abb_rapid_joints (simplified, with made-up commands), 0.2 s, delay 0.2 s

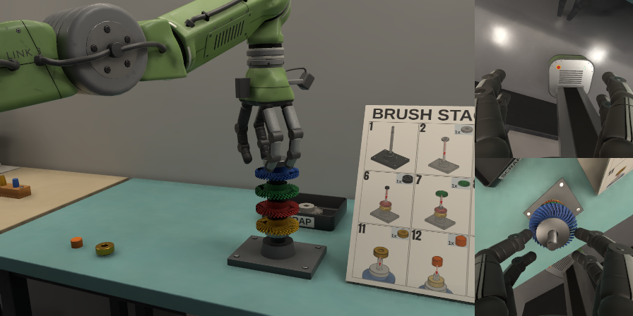R joints 38 18 67 26 124 143 -128, 494 -519 189, 0 0 -100, -82 -57 0, 56, tips 18 -36 147, 18 36 147, -18 35 146, -18 -35 147. L joints -4 -60 94 85 106 164 -160, 345 177 166, 0 0 -100, 0 -100 0, 126, tips 18 74 147, 18 -74 147, -18 -74 147, -18 74 147. Torso joints 742. Base. Camera -233 -551 360, 97 11 -23, 11 -99 -4
T_ROB_R: MoveAbsJ [37.8,18.4,66.5,25.5,124.0,142.8,-128.3], v10, fine, tool0;
T_ROB_R: g_MoveTo 56.3;
T_ROB_R: Set_thumb [18.3,-36.4,146.8];
T_ROB_R: Set_index [18.4,35.8,146.6];
T_ROB_R: Set_middle [-18.4,34.5,146.4];
T_ROB_R: Set_ring [-18.4,-34.7,146.5];
T_ROB_L: MoveAbsJ [-4.2,-60.1,93.9,84.6,105.7,164.0,-160.1], v10, fine, tool0;
T_ROB_L: g_MoveTo 126.1;
T_ROB_L: Set_thumb [18.4,74.0,146.6];
T_ROB_L: Set_index [18.4,-74.1,146.5];
T_ROB_L: Set_middle [-18.4,-74.1,146.5];
T_ROB_L: Set_ring [-18.4,74.1,146.5];
Set_torso [741.8];
Set_base [0.0,0.0,0.0];

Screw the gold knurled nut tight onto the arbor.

T_ROB_R: MoveAbsJ [37.8,20.8,71.8,20.1,120.0,147.8,-132.3], v150, fine, tool0;
T_ROB_R: g_MoveTo 55.7;
T_ROB_R: Set_thumb [18.3,-36.2,146.8];
T_ROB_R: Set_index [18.4,35.5,146.7];
T_ROB_R: Set_middle [-18.4,35.4,146.3];
T_ROB_R: Set_ring [-18.4,-34.8,146.9];
T_ROB_L: MoveAbsJ [-4.2,-60.2,93.9,84.7,105.7,164.0,-160.1], v10, fine, tool0;
Set_base [0.1,-0.2,0.0];
